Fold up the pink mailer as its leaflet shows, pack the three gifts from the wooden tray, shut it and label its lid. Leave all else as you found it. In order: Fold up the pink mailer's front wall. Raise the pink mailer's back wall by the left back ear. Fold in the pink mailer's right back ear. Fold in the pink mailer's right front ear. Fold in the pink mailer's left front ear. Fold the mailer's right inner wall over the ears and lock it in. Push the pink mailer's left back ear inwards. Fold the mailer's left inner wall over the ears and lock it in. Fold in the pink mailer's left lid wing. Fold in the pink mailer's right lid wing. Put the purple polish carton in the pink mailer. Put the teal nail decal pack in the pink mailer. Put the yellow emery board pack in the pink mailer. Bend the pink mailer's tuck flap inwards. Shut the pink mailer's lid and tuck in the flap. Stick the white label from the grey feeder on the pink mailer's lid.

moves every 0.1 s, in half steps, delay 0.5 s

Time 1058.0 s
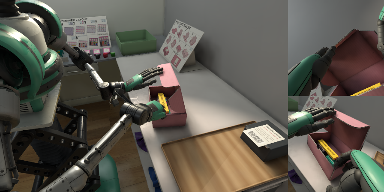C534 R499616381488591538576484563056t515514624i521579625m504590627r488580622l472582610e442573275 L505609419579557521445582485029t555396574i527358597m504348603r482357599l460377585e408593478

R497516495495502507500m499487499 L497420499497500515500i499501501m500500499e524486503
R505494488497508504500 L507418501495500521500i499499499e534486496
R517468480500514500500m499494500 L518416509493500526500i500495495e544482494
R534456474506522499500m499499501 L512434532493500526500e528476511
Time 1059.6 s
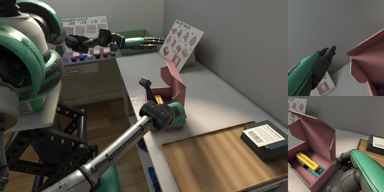C534 R515603368478581554591497542050t515514624i521579625m504579625r488580622l472582610e444565271 L500578448549586513417551478030t555396574i527357597m504347601r482355598l460377585e401574498

R531474509529484478500
R529474508529484478500
R530474507529482478500
R530476507529482478500
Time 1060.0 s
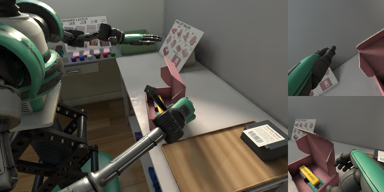C534 R522597370481571568584476549051t515514624i521579625m504579625r488580622l472582610e444573276 L498578456546588512415548477030t555396574i527357597m504347601r482355598l460377585e395569503

R530476507530484480500
R530478507530484480500
R528478506529484481500
R518484504518490486500
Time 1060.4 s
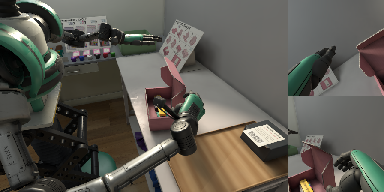C534 R529591373482556581572451550051t515514624i521579625m504579625r488580622l472582610e447586290 L498578456545588513415547477030t555396574i527357597m504347601r482355598l460377585e396569502

hold
hold
hold
hold
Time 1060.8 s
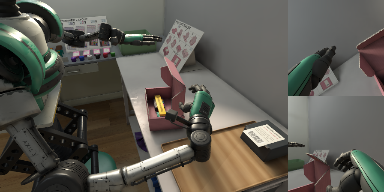C534 R535586374478541589557432546051t515514624i521579625m504579625r488580622l472582610e455590303 L498578456545588513415547477030t555396574i527357597m504347601r482355598l460377585e396569502

hold
L497500499
hold
hold
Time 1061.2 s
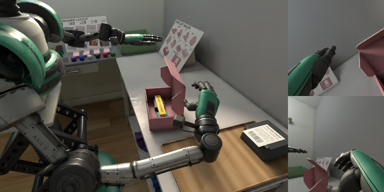C534 R537584375477537590553427543051t515514624i521579625m504579625r488580622l472582610e456590305 L498578456545588513415547477030t555396574i527357597m504347601r482355598l460377585e396569502

hold
Lt501500500
Lt511508504i499505505m500502503
Lt523533521i498511512m500513512r501505505l501501502
Lt513562538i496525521m500524518r503517515l504506508
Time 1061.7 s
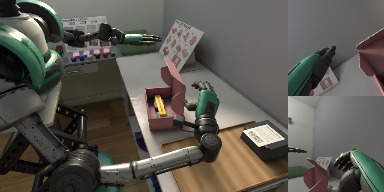C534 R537584375478537590553427543051t515514624i521579625m504579625r488580622l472582610e456590305 L498578456545588513415547477030t555396574i527357597m504347601r482355598l460377585e396569502

Lt479584545i496527519m500536518r504523517l507512513
Lt441584529m500532511r504527516l509514512
Lt451552511i498513506m500521505r502519509l506508507
Lt469527498r501513505
Lt489510497l502502502
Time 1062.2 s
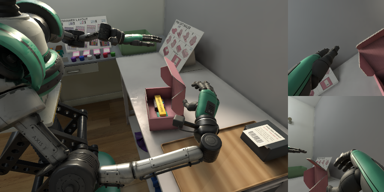C534 R537584375478537590553427543051t515514624i521579625m504579625r488580622l472582610e456590305 L498578456545588513415547477041t574415586i525364606m504355610r483359601l461378586e396569502

L500500500497504499500t493497500i500503501m500503500r500506501l502506504
R497498499 L508502503493514499500t497489501i500508501m500509500r500509500l502509506
R495498498500504500500 L516502505487528497500t498484501i500512501m500512500r500512500l501510505
R495500498500506500500 L521504510485534497500t499488500i500512500m500512500r500512500l501508504
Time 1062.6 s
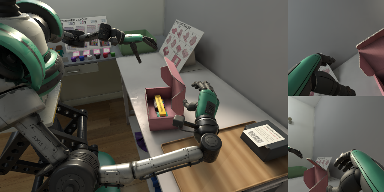C534 R537584375478537590553427543051t515514624i521579625m504579625r488580622l472582610e456590305 L498578456545588513415547477096t528502626i521392623m504391625r487387620l470391599e396569502

R493500499500506500500 L521502510483536497500t500489500i500511500m500512500r500512500l500508503
R495498498502504499500 L522502507483536497500t500495500i500511500m500512500r500512500l500510502
R494500496500504500500 L523502506483538497500t500494500i500510500m500511500r500511500
R496500497500506500500 L523504506482538496500i500504500m500505500r500505500l500506500
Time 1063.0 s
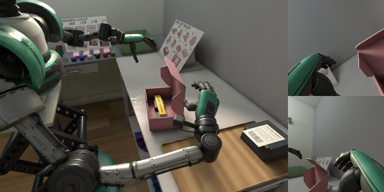C534 R536584375477537590553427543051t515514624i521579625m504579625r488580622l472582610e456590305 L498578455546588509414547479092t516505624i521398625m504397625r487397622l472397603e394568503

R495500498500506500500 L522504509482536496500t500497500i500503500m500503500r500503500l500503500
R495500498502504499500 L523504511483534497500i500502500m500501500
R495500498500504500500 L523502511483532497500t500501500i500501500l500501500
R495500498500506500500 L525502510483532497500t500497500i500502500m500501500e527522491
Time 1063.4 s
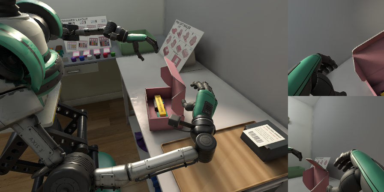C534 R535584374481537591555427541051t515514624i521579625m504579625r488580622l472582610e452592303 L503579456547587486412547497059t515490625i521416626m504416625r487415622l473414609e387559508

R495498498 L526504507483534497500t500499500i501500500
R495498498502506499500e487502488 L527504504479534495500
R495500498e487502488 L528504502477532494500i500499500
R494502496500506500500 L529506499474528493500
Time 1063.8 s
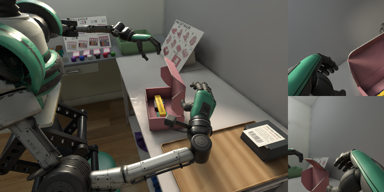C534 R534584374485537592556427539051t515514624i521579625m504579625r488580622l472582610e450593302 L507580457542584465414549514052t515487625i521421626m504420625r487420622l473418609e389555509

R494498496499506498500 L531504495471526492500
R495500498 L531508495470524493500
R495500498500504500500 L532508497468524494500
R495500498500506500500 L532510497469524496500
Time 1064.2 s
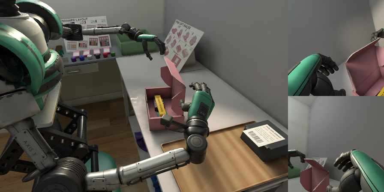C534 R534584374488537592557427537051t515514624i521579625m504579625r488580622l472582610e448593301 L512580458535578448419553525050t515485625i521421626m504421625r487420622l473418609e394562506

R495500498500506500500 L534510496470524495500
R495498498500504500500 L534510496470524495500
R495500498500504500500 L534510496470522495500
R495498498502504499500 L523506497479516497500
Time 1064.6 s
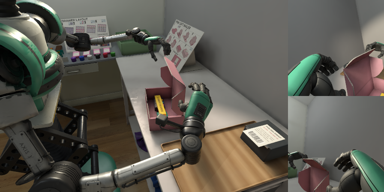C534 R532584373491537592558426535051t515514624i521579625m504579625r488580622l472582610e445594299 L518581456525562426427563528050t515486625i521420626m504421625r487420622l473418609e410576494

R497500499 L510504497
hold
hold
L499500503
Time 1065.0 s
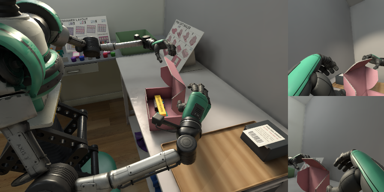C534 R532584373495537593559427533051t515514624i521579625m504579625r488580622l472582610e443594299 L524582455515546412434570526050t515486625i521420626m504421625r487420622l473418609e422577486

L501500502500500500500
R500500500 L500500500
R497500513 L498500483
R497502529 L497504463
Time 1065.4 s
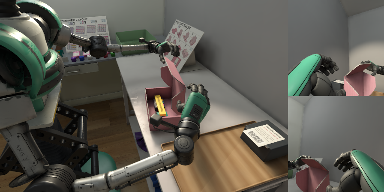C534 R531584373497537593560426531051t515514624i521579625m504579625r488580622l472582610e441595299 L526583454509537407437574523050t515486625i521420626m504421625r487420622l473418609e432574480

R495502543 L496506448e478524500
R495502543 L497506445500498500500e479524499
R495502543499500498500 L497506450499498498500e482520496
R494504541 L499504453500500496500
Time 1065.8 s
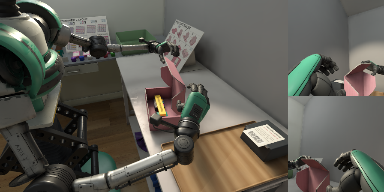C534 R531584373496537593560426531051t515514624i521579625m504579625r488580622l472582610e441595299 L526583454509537407437574523050t515486625i521420626m504421625r487420622l473418609e431574480

R484512530500500496500 L487512466500500496500
R472520516499500494500 L474520480500500496500
R464522505500500491500t500501501 L465522493501500493500
R463518498501500488500 L464516496501500488500
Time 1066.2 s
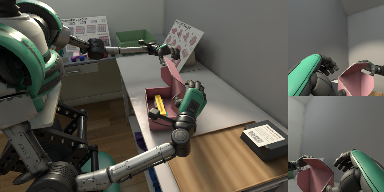C534 R530585381496537593560426532051t515514624i521579625m504579625r488580622l472582610e442596302 L526584444509537408436574523050t515486625i521420626m504421625r487420622l473418609e427579479

R463518498502500486500i501499500 L463518498501500484500i500501500
R462522499502500486500t501500500 L461522498501500484500
R459526498502500481500i500497500 L458526497500500482500
R454532498501498479500 L455532496501500479500i500502500
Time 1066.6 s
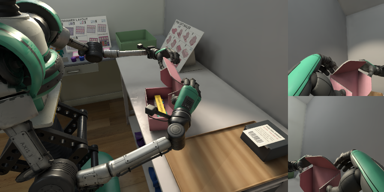C534 R528587386497537593558425532051t515514624i521580625m504579625r488580622l472582610e440598304 L524586439510537408438575523050t515486625i521420626m504421625r487420622l473418609e425582479

R457536499500498478500i499496500e461512511 L458536497503500479500
R463538498501500479500i499495500e465510511 L462538497503500479500i500503500
R470538495501500479500i499494499 L469536500501502479500t501500499i499504499
R473538491500500482500t501501499 L473534505502500481500
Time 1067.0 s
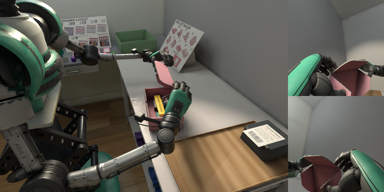C534 R519591385501536593549419531051t515514625i522582626m504579625r488580622l472582610e430602306 L515590438515537408447581524051t515486625i521419626m504420625r487420622l473418609e416588479

R485524492493496486500i499494499 L482516518508492494500e472502516
R495508494485494492500 L492494529515484508500i500502500
R502494495477492494500 L498474532519478520500t500500501i500500501
R503494496476490497500 L499468525520474521500i500499501
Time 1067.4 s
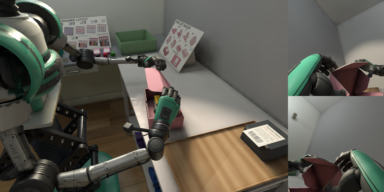C534 R512596385506535594537412530052t515514625i522582626m504579625r488580622l472582610e424604307 L508596437520535409458588525051t515486625i522419626m504421625r487420622l473418609e411591478

R503494496476490497500 L499462512520474521500i500498500
R503494496476492497500i500496500 L498458496522474520500
R503492496477492494500t499499500 L500456487522474520500
R503492496478492496500t499499501 L499454485522474520500
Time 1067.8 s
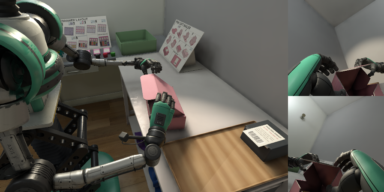C534 R508601384508538592528410535050t516515624i521580625m504579625r488580622l472582610e422604307 L505600441526539412462588527049t515486624i521423625m504421625r487420622l473418609e405592480

R504492498476492497500 L500458482520474521500
R504492498476492497500i500497500 L500462478520474521500
R504494498478492496500 L499474471518476518500
R504494498483492497500 L497486468514480515500e517412538
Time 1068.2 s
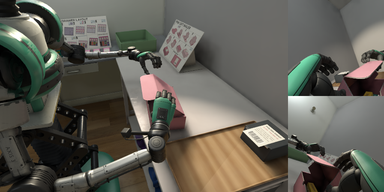C534 R509601383504553585522417551049t516515624i521579625m504579625r488580622l472582610e428600300 L505594444533556424444577531050t515486625i521421625m504421625r487420622l473418609e395586490

R502494499485494497500 L495496464512484514500e522438522
R502494499483494497500 L494498458514484515500e525474505
R502494499480494497500 L494500449517480516500e531520486
R502492499478492496500i500498501 L498498447518476518500e541544475
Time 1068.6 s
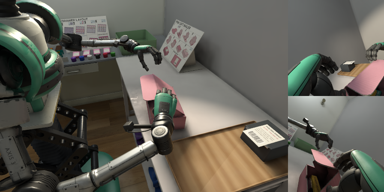C534 R509600382501566575517426565050t515514625i521578625m504579625r488580622l472582610e434596295 L505586441536571440428562530051t515486625i521420625m504421625r487420622l473418609e391571502

R503494501478492496500 L501500448519472520500
R503494501482494496500 L502496461517476516500
R503498501490496498500 L501496479
R500500500i499499499
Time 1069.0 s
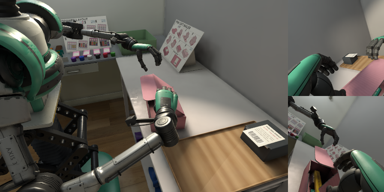C534 R510599381499575567512434574050t515514625i521578625m504579625r488580622l472582610e439592292 L504585434535580452419551527051t515486625i521420625m504421625r487420622l473418609e395558507

R498500501 L498502501
hold
L501502497501498502500
L503506480506490508500
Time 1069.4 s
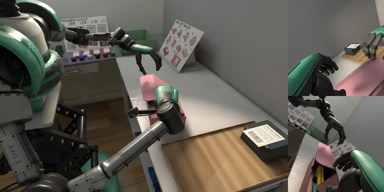C534 R510598381498583555506445583050t515514625i521578626m504579625r488580622l472582610e445587290 L504585425531589468409538518051t515486625i521420625m504421625r487420622l473418609e405567501

Ri501499500 L504510464513482513500
L505512453518478518500
L505512453518476518500
Ri500500499 L504514455518476518500
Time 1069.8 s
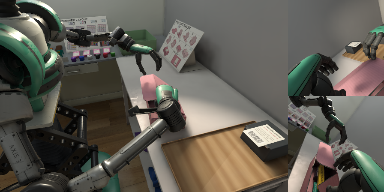C534 R510598381498584554505446584050t515514625i520578625m504579625r488580622l472582610e445587290 L504585424531590470409537517051t515486625i521420625m504421625r487420622l473418609e406567501

L503520462518476518500
L503528471519476520500
R504498500i500499500 L503534480518478518500
R527484504496496500500 L501524488512486510500
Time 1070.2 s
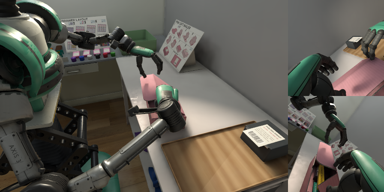C534 R510598381498584554505446584051t515514625i521579625m504579625r488580622l472582610e445587290 L504587418525595482404527508051t515486625i521420625m504421625r487420622l473418609e419572492

R552474510492490497500i500499501 L500512496504494500500
R576488517489490496500i500500501 L501504502502498495500
R585516522487494497500 L499504503502500495500
R584542525486496498500 L498502501502500495500
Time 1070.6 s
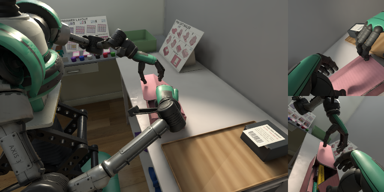C534 R510598381498584554505446584051t515514625i521579625m504579625r488580622l472582610e445587290 L505591412516599495401516496051t515486625i521420625m504421625r487420622l473418609e429574483

R577556524487496496500 L500502500500500496500
R572564526487496496500 L500502500499500494500t499499499
R568564528487496496500 L500502500499500494500
R563564535485496497500 L498502501501500493500
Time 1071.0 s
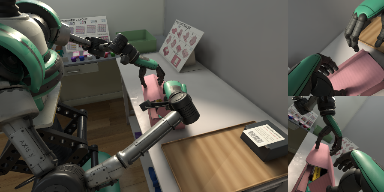C534 R519595382496587550500450587051t515514625i521579625m504579625r488580622l472582610e455585295 L505594411513599501401514490051t515486625i521420625m504421625r487420622l473418609e432574479

R550566542484496495500 L500502500
R515568537487496496500 L500502500502500495500
R481564525491498496500 L500504500501500493500t499500501
R476542510 L503508501502500481500
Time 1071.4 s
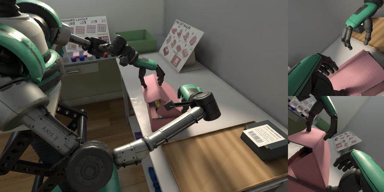C534 R535606387496591542496458591051t515514625i521579626m504579625r488580622l472582610e467581309 L505595411517599502402517490051t515486624i521420625m504421625r487420622l473418609e431575479

R487514502 L509514500503500471500
L519522502502500477500e484506508
Ri500501500 L531530504499500494500
Ri501501500 L543536505498500514500t501498500
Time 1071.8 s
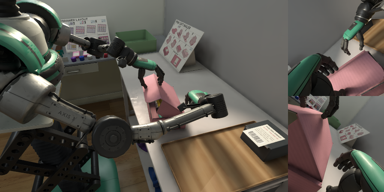C534 R544619394496594533492467594051t515514625i521579626m504579625r488580622l472582610e475576324 L505595411520598502403521490050t515485624i521420625m504421625r487420622l473418609e430575480

L542538503498500523500
L522536500499500512500t502496500
L498536501501500493500
L479534499502500477500t503494499
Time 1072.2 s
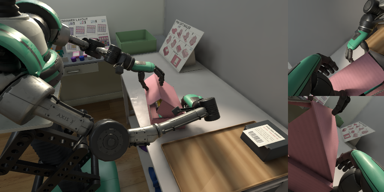C534 R541624395498595531492469595050t515514625i520579626m504579625r488580622l472582610e473579323 L507597411534594504407534490052t514487625i521420625m504421625r487420622l473418609e427577481

Ri501501500 L475530499502500472500t502495500i500502500m500501500r500505500l500504500
L474528497501500479500t501492500i500505500m500504500r500506500l500505500
L479526497r500502500
L483520497498500510500t500492499l500502500e499500503
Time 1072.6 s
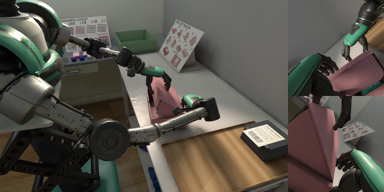C534 R541624395498595531492469595051t515514625i521579625m504579625r488580622l472582610e473579323 L513605412525597503404525490054t514489625i521420625m504420625r487420622l473418609e429578479

R500500500 L490516498498500523500r500501500
L495508498499500521500t500494499i500503500m500504499
hold
Ri499499500 Lt500494500i500502500r500501500
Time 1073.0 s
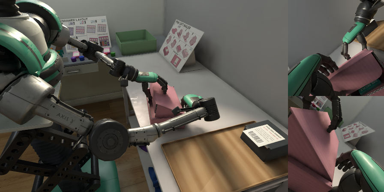C534 R541624395498595531492469595051t515514625i521579626m504579625r488580622l472582610e473579323 L510610412538592504408539491054t514488625i521420625m504419625r487422622l473422609e423581480

Lt500493500m500507499
hold
Lm500506499r500501500
R503498496t500502500i500498500m500498500r500498500 L500504500499500503500t500493499m500505499
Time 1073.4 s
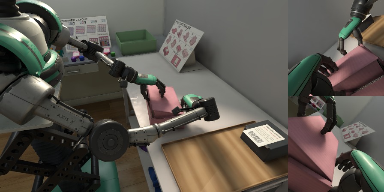C534 R541624395498595531492469595051t515514625i522580626m504579625r488580622l472582610e473580323 L508613411530595503405530490054t514488624i521421625m504418626r487424622l473424609e424581480

R508482467t500508500i500495500m500492500r500495500l500494500 L498510501497500513500t500497500i500501500m500502500
R515466432500502500500t500510500m500495500r500495500l500490500e502484456 L497516504497502524500t500501500i500499500m500499500r500499500
R516460402t500505500i500495500m500495500r500495500 L497516504497502533500t500501500i500498500m500499500r500498500l500498500
R512466395t500504500i500495500m500496500r500495500l500497500 L498512501497500535500m500499500
R508474402502504499500t501505499m500498500r500495500l500499500 L495516498497500530500l500499500
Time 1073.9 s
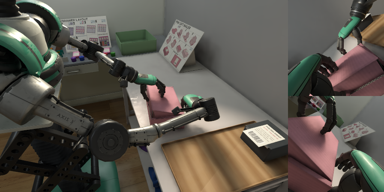C534 R541624395498595531492469595051t515514625i521579625m504579625r488580622l472582610e473580323 L507613411529596503405529490055t514489625i521421626m504418626r487424622l473424609e424581480

R509478417504510498500t500502500m500499500r500498500 L493522499497500521500
R513486442507520496500i500499500m500499500r500499500 L494520501497500513500
R517492462510530493500t500499500 L494514501
R519496475512536492500 L494494505501500502500i500502500m500502501
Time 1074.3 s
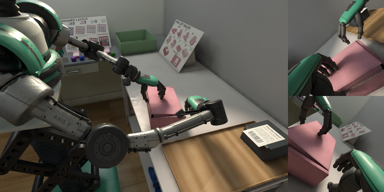C534 R543618381498595531493469595036t515522625i521573626m504572625r488574622l472573610e472577313 L506615412513599501401513491057t514490624i521419626m504416625r487423622l472423609e427579479

R520496478513536491500 L491470513503502496500m500503501
R520496478513536491500 L490458525501510493500
R518494478515536490500 L489462535499522494500t501499500i500499500m500501500r500494500l500495500e476472550
R515494477513536491500 L489480544499534498500i500498500l500493500
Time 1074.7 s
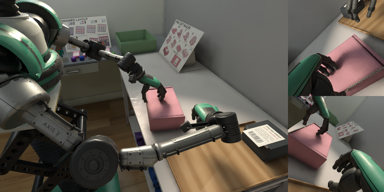C534 R546614366503594534501466594031t515524625i521570626m504570625r488570622l472572610e467578304 L505617411502600499400502491059t514490624i521418625m504414625r487423622l472422609e429579478

R516496478513536491500e461516475 L490490547499540498500r500496500l500495500
R519496479512536489500 L491494549499542498500l500498500
R518496478512536489500 L490494550499542498500t500499500
R518496478513536491500 L491494549500542500500
